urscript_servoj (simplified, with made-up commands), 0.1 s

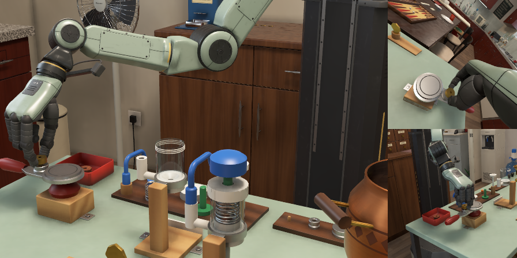R joints 24 32 72 22 -74 -37, 734 -188 118, 1 0 -100, 97 23 1, 8, tips 11 38 148, 24 76 151, 8 53 85, -14 50 75. Torso joints 650. Camera 1268 853 563, -65 -69 -33, -73 69 0
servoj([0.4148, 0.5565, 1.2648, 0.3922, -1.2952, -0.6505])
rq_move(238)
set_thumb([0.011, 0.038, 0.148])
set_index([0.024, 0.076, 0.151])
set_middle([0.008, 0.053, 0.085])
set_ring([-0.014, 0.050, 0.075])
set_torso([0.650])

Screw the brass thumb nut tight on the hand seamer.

servoj([0.4137, 0.5515, 1.2763, 0.3871, -1.3001, -0.6420])
rq_move(255)
set_thumb([0.023, 0.049, 0.145])
set_index([0.022, 0.064, 0.148])
set_middle([0.008, 0.053, 0.084])
